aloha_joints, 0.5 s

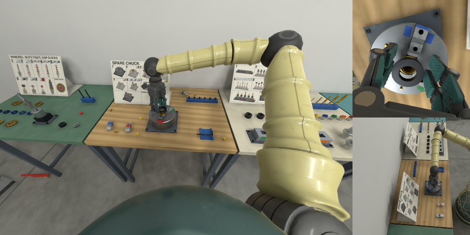R joints 115 35 69 110 -73 -78 28, 679 -62 976, 1 0 -100, 66 -75 1, 57. Torso joints 574. Base. Head -15 45. Camera 129 -22 1425, 68 -18 -71, -26 -97 0
[2.009, 0.607, 1.203, 1.921, -1.275, -1.356, 0.489, 0.51, 0.574, 0.000, 0.000, 0.000, -0.261, 0.785]

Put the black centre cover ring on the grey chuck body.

[1.996, 0.609, 1.210, 1.923, -1.285, -1.359, 0.496, 0.41, 0.574, 0.000, 0.000, 0.000, -0.259, 0.784]
